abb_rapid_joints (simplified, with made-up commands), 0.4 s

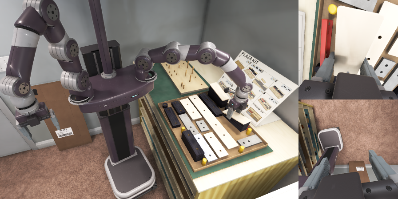R joints 44 1 1 132 0 46 -44, 250 -369 351, 0 0 -100, 0 -100 0, 94. L joints 47 69 2 60 0 48 -50, 425 584 117, 0 0 -100, -5 -100 0, 59. Torso joints 944. Base. Camera 862 -202 919, -67 34 -66, 47 88 -2
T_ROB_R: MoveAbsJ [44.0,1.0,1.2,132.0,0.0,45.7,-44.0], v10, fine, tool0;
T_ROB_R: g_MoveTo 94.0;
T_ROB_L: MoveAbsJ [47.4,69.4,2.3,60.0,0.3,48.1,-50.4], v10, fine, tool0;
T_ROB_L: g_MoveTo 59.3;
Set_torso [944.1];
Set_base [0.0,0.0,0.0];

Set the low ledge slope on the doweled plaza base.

T_ROB_R: MoveAbsJ [43.9,1.0,1.2,132.0,0.0,45.8,-44.0], v10, fine, tool0;
T_ROB_L: MoveAbsJ [47.4,61.0,1.2,64.1,0.3,53.6,-50.5], v200, fine, tool0;
T_ROB_L: g_MoveTo 49.2;
